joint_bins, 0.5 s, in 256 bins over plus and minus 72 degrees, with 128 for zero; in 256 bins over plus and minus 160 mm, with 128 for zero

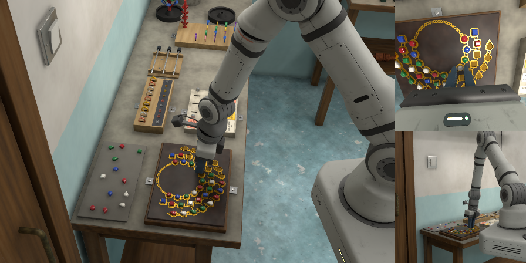R joints 35 37 127 19 9 -39, 427 -244 41, 14 -4 -99, -26 -96 0, 16. Torso joints 562. Base. Camera 597 565 995, -14 -70 -70, -99 16 3

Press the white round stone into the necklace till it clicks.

125 128 119 96 149 162 34 128 128 128 128
